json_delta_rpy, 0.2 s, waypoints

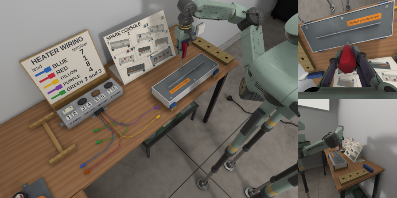R 609 130 220, -4 -1 -100, 4 100 -1, 28. Base. Camera -41 705 960, 51 -28 -81, -51 -86 -2

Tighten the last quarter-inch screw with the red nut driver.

{"arm": {"position": {"x": -1.0, "y": 3.2, "z": -0.4}, "rotation": {"roll": 0.0, "pitch": -0.1, "yaw": 26.4}, "grip": 0.00}, "base": {"forward": 0.0, "left": -0.4, "turn_left": 0.0}}
